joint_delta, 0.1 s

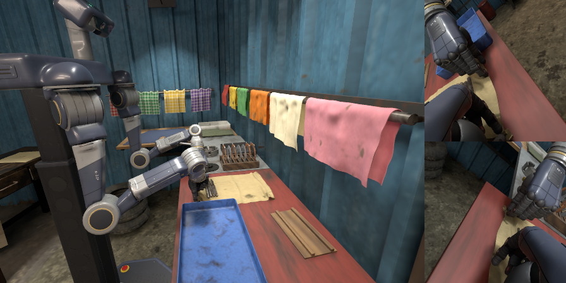R joints 46 13 -60 100 46 -89 -62, 378 -61 834, 1 1 -100, 11 99 1, 20, tips 15 22 124, 15 71 125, 6 44 72, -10 40 65, -21 38 58. L joints -27 12 31 96 32 -105 -83, 389 95 832, 0 -1 -100, -4 100 -1, 0, tips 16 -37 121, 17 -53 121, 7 -43 69, -10 -40 61, -21 -40 56. Torso joints 611. Base. Camera 384 -801 1290, 9 95 -29, 99 -11 -5

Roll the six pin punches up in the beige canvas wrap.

R500499499495498503497504t500501501i499500501m500500502r500500500l500500501 L500500501498501502499510t499510503i498490504m500500499r500500498l500500499 B500500500
